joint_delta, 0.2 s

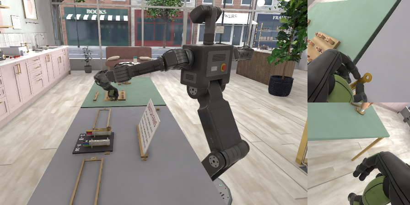R joints 67 87 -57 117 80 -63 21, 437 -372 267, 1 0 -100, 98 20 1, 33, tips 15 23 124, 24 70 126, 6 71 125, -10 40 66, -22 39 60. L joints 59 63 -70 65 119 -65 -68, 489 402 81, -10 -6 -99, -53 85 0, 2, tips 18 -34 106, 19 -57 108, 7 -44 67, -10 -42 60, -21 -40 54. Torso joints 462. Base. Camera -829 1028 561, 76 -56 -32, -59 -81 2

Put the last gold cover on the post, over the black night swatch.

R501502501505499499503500t500499500i500500500m500499500r500500500l500500500 L498503501502502501499498t500498498i501503499m500500500r500500500l500501500 B495505514
